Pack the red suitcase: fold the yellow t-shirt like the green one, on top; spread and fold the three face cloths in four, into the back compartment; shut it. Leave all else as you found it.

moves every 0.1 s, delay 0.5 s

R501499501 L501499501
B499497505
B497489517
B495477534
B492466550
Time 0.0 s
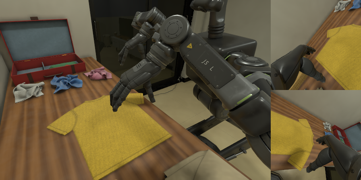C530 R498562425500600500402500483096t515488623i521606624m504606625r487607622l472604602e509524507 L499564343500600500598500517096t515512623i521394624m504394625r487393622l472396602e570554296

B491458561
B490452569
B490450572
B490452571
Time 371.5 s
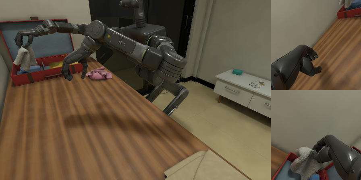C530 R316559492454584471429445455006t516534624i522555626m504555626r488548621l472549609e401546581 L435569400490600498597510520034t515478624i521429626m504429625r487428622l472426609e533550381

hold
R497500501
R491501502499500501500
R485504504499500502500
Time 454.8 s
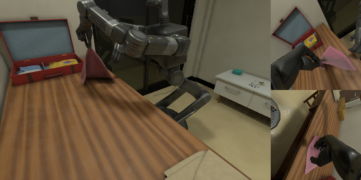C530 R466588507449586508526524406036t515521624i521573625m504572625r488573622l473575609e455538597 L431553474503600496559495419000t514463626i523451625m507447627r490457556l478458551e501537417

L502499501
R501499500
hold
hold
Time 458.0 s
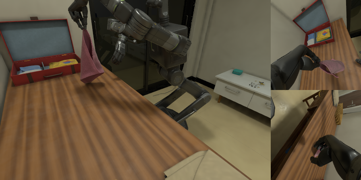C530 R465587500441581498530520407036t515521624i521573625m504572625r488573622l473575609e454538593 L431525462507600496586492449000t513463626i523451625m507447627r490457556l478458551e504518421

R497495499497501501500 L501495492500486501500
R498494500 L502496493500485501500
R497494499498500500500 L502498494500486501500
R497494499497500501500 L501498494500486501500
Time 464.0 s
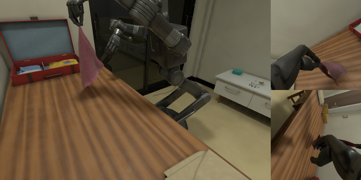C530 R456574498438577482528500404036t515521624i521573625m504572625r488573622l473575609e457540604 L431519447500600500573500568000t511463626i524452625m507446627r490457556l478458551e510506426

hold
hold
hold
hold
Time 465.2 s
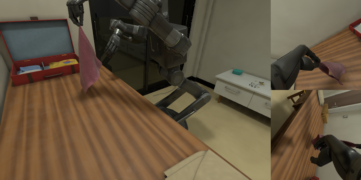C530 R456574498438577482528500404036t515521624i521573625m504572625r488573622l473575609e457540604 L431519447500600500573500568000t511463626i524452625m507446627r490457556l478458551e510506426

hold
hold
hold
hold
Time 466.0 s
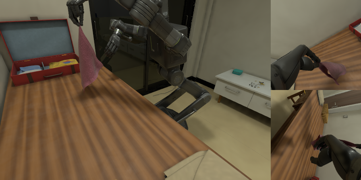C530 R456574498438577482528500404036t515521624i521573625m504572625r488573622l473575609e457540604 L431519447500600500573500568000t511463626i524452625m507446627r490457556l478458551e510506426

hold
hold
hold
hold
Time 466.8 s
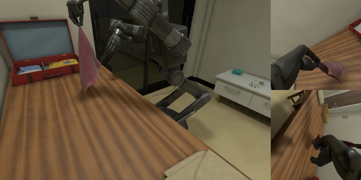C530 R456574498438577482528500404036t515521624i521573625m504572625r488573622l473575609e457540604 L431519447500600500573500568000t511463626i524452625m507446627r490457556l478458551e510506426

hold
hold
hold
hold
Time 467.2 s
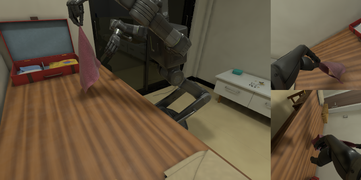C530 R456574498438577482528500404036t515521624i521573625m504572625r488573622l473575609e457540604 L431519447500600500573500568000t511463626i524452625m507446627r490457556l478458551e510506426

hold
hold
hold
hold
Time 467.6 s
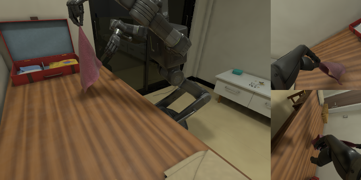C530 R456574498438577482528500404036t515521624i521573625m504572625r488573622l473575609e457540604 L431519447500600500573500568000t511463626i524452625m507446627r490457556l478458551e510506426

hold
hold
hold
hold
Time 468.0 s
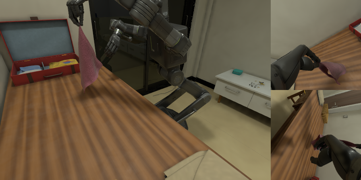C530 R456574498438577482528500404036t515521624i521573625m504572625r488573622l473575609e457540604 L431519447500600500573500568000t511463626i524452625m507446627r490457556l478458551e510506426

hold
hold
hold
hold
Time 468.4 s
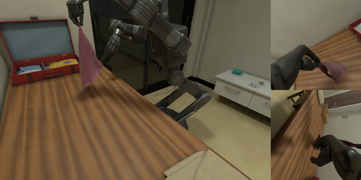C530 R456574498438577482528500404036t515521624i521573625m504572625r488573622l473575609e457540604 L431519447500600500573500568000t511463626i524452625m507446627r490457556l478458551e510506426

hold
hold
hold
hold
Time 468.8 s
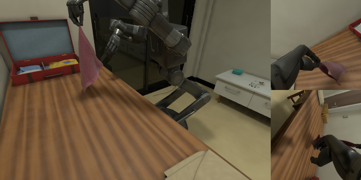C530 R456574498438577482528500404036t515521624i521573625m504572625r488573622l473575609e457540604 L431519447500600500573500568000t511463626i524452625m507446627r490457556l478458551e510506426

hold
hold
hold
hold
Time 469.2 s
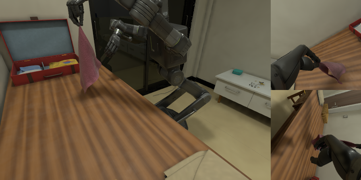C530 R456574498438577482528500404036t515521624i521573625m504572625r488573622l473575609e457540604 L431519447500600500573500568000t511463626i524452625m507446627r490457556l478458551e510506426

hold
hold
hold
hold
hold
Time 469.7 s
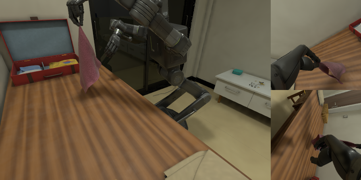C530 R456574498438577482528500404036t515521624i521573625m504572625r488573622l473575609e457540604 L431519447500600500573500568000t511463626i524452625m507446627r490457556l478458551e510506426

hold
hold
hold
hold
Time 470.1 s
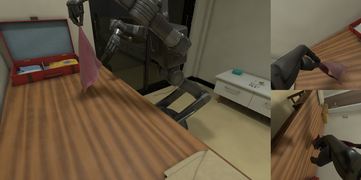C530 R456574498438577482528500404036t515521624i521573625m504572625r488573622l473575609e457540604 L431519447500600500573500568000t511463626i524452625m507446627r490457556l478458551e510506426

hold
hold
R503499497499498502500
R505499493498495503500
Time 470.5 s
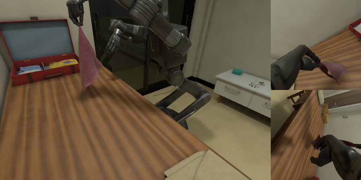C530 R456574498438577482528500404036t515521624i521573625m504572625r488573622l473575609e457540604 L431519447500600500573500568000t511463626i524452625m507446627r490457556l478458551e510506426

R507500489497491505500
R507500485496488506500
R506501484496487506500
R504500482496487506500e497505495
R503501482496487506500e497504496
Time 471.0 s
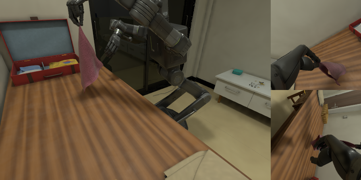C530 R456574497438576480530500405036t515521624i521573625m504572625r488573622l473575609e457540604 L431519447500600500573500568000t511463626i524452625m507446627r490457556l478458551e510506426

R502500481496486506500e497504495
R500500481496487506500e497504493
R498500479496487506500
R497501479496487507500
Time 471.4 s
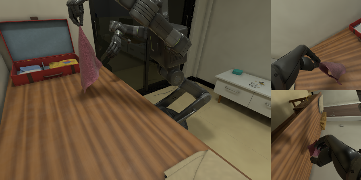C530 R458574491436570467545498410036t515521624i521573625m504572625r488573622l473575609e456543602 L431519447500600500573500568000t511463626i524452625m507446627r490457556l478458551e510506426

R496501479496487506500
R494501479497489505500
R492501478497492504500
R490502478
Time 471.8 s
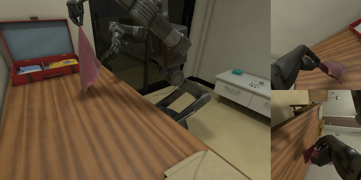C530 R458574484438564454558498419036t515521624i521573625m504572625r488573622l473575609e455544600 L431519447500600500573500568000t511463626i524452625m507446627r490457556l478458551e510506426

R488502479499498501500
R486501480
R485501481
R488501484
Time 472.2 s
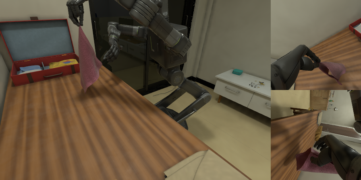C530 R456575475442556441571499430036t515521624i521573625m504572625r488573622l473575609e454544595 L431519447500600500573500568000t511463626i524452625m507446627r490457556l478458551e510506426

R492501489
R497500495
hold
hold
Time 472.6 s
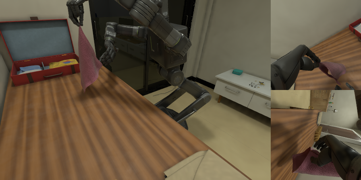C530 R451576466444554437574500433036t515521624i521573625m504572625r488573622l473575609e452544588 L431519447500600500573500568000t511463626i524452625m507446627r490457556l478458551e510506426

hold
hold
hold
hold
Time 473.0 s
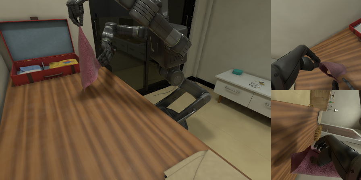C530 R447577461444554437574500433036t515521624i521573625m504572625r488573622l473575609e451544583 L431519447500600500573500568000t511463626i524452625m507446627r490457556l478458551e510506426

hold
hold
hold
hold
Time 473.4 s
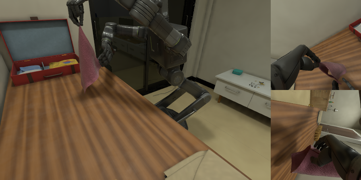C530 R447577461444554437574500433036t515521624i521573625m504572625r488573622l473575609e451544583 L431519447500600500573500568000t511463626i524452625m507446627r490457556l478458551e510506426

hold
hold
hold
hold
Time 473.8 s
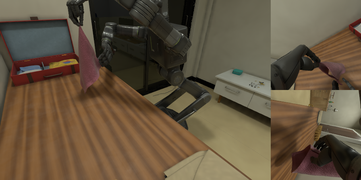C530 R447577461444554437574500433036t515521624i521573625m504572625r488573622l473575609e451544583 L431519447500600500573500568000t511463626i524452625m507446627r490457556l478458551e510506426

hold
hold
hold
hold
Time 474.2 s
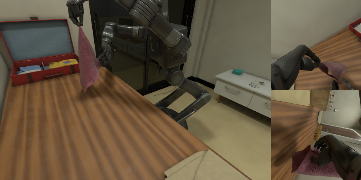C530 R447577461444554437574500433036t515521624i521573625m504572625r488573622l473575609e451544583 L431519447500600500573500568000t511463626i524452625m507446627r490457556l478458551e510506426

hold
hold
hold
R501499499t500505500i500496500m500495500r500494500l500495500
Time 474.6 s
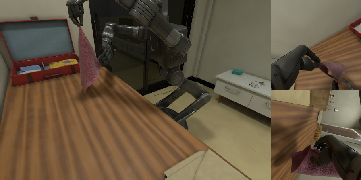C530 R447577461444554437574500433036t515521624i521573625m504572625r488573622l473575609e451544583 L431519447500600500573500568000t511463626i524452625m507446627r490457556l478458551e510506426

R501499498e500496497
R502499498m500495500l500495500
R502498498t500504500i500496500m500495500r500494500l500495500
R502499498t500504500i500496500m500495500r500494500l500495500
R502499498m500495500r500494500l500495500
R502499498t500504500i500496500m500495500r500494500l500495500
R502498498t500504500i500496500m500495500r500494500l500495500
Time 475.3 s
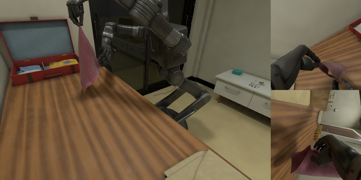C530 R447577461444554437574500433028t515525624i521569625m504568625r488568622l472571609e451544583 L431519447500600500573500568000t511463626i524452625m507446627r490457556l478458551e510506426

Rt500504500m500495500r500494500l500495500
R502499499t500504500i500496500m500495500r500494500l500495500
Rt500504500i500496500m500495500r500494500l500495500
Rt500504500i500496500m500495500r500494499l500495500
